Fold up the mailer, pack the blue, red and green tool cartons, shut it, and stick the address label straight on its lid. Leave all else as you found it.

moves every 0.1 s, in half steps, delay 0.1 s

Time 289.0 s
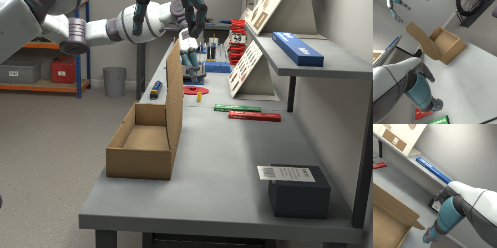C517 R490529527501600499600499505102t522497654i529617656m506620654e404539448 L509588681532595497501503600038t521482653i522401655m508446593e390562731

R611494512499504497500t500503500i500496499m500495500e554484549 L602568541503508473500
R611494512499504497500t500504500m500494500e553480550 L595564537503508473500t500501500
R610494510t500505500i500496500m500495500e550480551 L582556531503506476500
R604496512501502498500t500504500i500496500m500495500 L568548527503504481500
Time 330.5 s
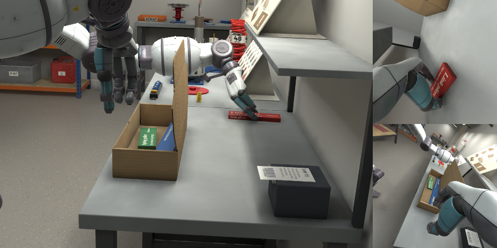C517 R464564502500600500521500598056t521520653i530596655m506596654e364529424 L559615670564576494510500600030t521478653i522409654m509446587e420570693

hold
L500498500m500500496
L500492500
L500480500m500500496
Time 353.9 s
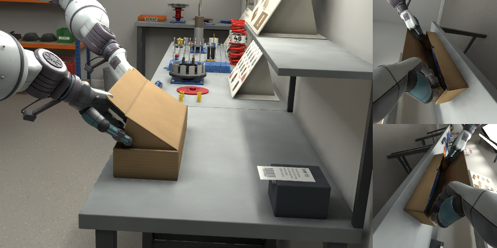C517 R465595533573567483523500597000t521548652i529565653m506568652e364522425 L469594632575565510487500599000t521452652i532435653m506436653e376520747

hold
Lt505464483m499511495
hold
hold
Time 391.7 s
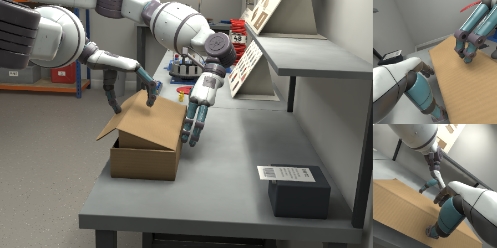C517 R463587584530595498595470495074t522510653i529605655m506605654e417527471 L502605583471596501500499600117t523508652i530370653m506370654e437521673

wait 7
Lt499500500
hold
Lt499501500
Lt499504501
Lt499505500
Lt499504500
hold
hold
R486504500499500494500t500499500i500502500m500501500
R473506502498500489500t500498500m500502500
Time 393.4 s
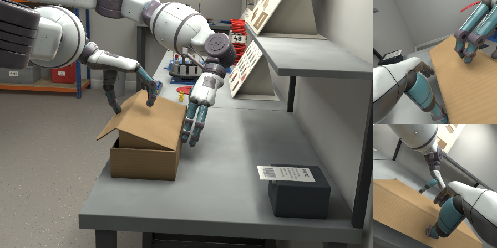C517 R463587584530595498595470495074t522510653i529605655m506605654e417527471 L502605583471596501500499600119t522514652i530370653m506370654e437521673

R467512503499500487500t500495500i500505500m500505500
R470516502499500487500t500498500i500501500m500502500e502518508
R478522500499500490500t500496500i500503500m500504500e502516508
R487522501500500493500t500494500i500506500m500506500
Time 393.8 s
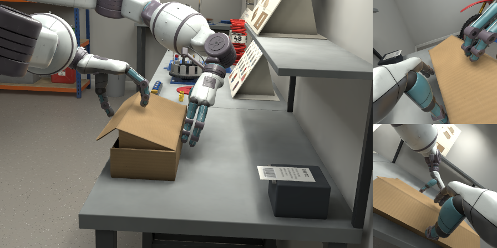C517 R457589584538593498592462495081t521507653i530609655m506609654e417531472 L502605583471596501500499600119t522513652i530370653m506370654e437521673

R494516501t500491500i500509500m500509500
Rm500506500
hold
hold
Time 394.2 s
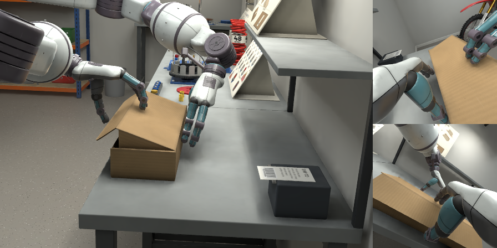C517 R456592585541591498591459495098t521499653i530617655m505617654e417533473 L502605583471596501500499600119t522513652i530370653m506370654e437521673

hold
R510496499
R518492497
R524492496501500503500
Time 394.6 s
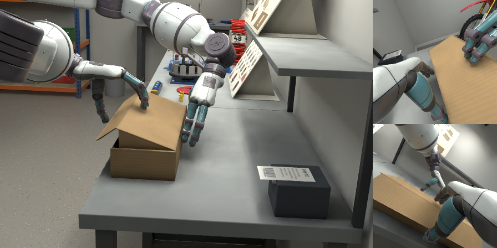C517 R457591584541591498591459495099t521498653i530618655m505618654e417533472 L502605583471596501500499600119t522513652i530370653m506370654e437521673

R524496499
R524498499501500503500e502486497
R524498499501500503500m500499500
R527496498501500503500t500504500m501500500
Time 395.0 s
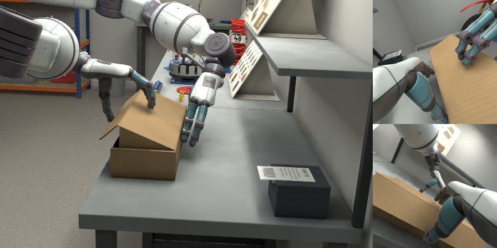C517 R462591584539592498592461495102t521495653i530618655m505618654e417531472 L502605583471596501500499600119t522513652i530370653m506370654e437521673

R527496498500500504500t500503501i500499500m500499500
R525494497t501506501i500498500m500499500
R524496499501500503500t501512502i500494501m500497500
R527498498501500503500t501525502i500487501m500493500e501490498 Lt501501500i501500500
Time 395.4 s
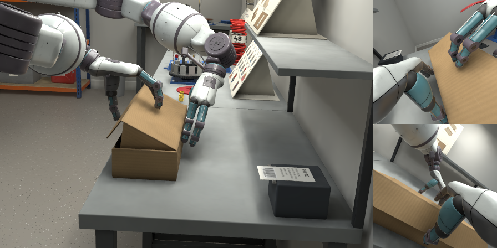C517 R466590584536593497593464495101t521494653i530616655m506617654e418530472 L502605583471596501500499600119t521514652i529370653m506370654e437521673

R528500497501500503500t501529501i500485501m500492500e501488498
R527504498t502535499i500483500m500491500
R524510499t502532497i500483499m500492499
R523514498t501525498 Lt502500500
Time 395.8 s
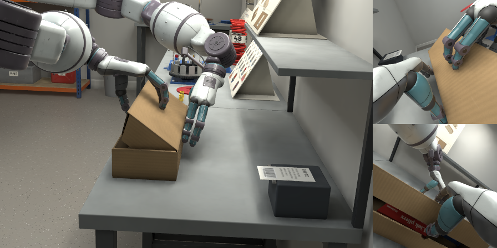C517 R471589584535594498594465495067t522518655i529603656m506607654e418528471 L502605583471596501500499600119t520514652i529371654m506370654e437521673

R523514498t501525494i500478496m500483498 Li502499500
R515514498t501517495i500482497m500483499 Lt503500500
Rt500508497i500489499m500489500
Rt499498500i500499501m500499501 Li502499500
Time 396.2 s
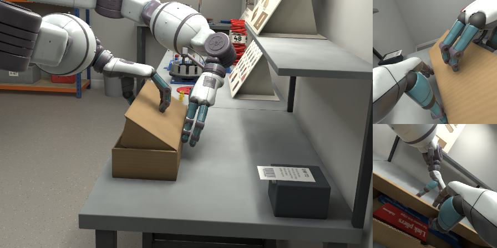C517 R475590583536593498593464495035t522533652i529587653m506590653e418529472 L502605583471596501500499600119t521514652i530370654m506370654e437521673

Rt499496500i500503501m500502501
Rt499497500i500504501m500503501
Rt499499500i500503501m500503501
Rt499500500i500503500
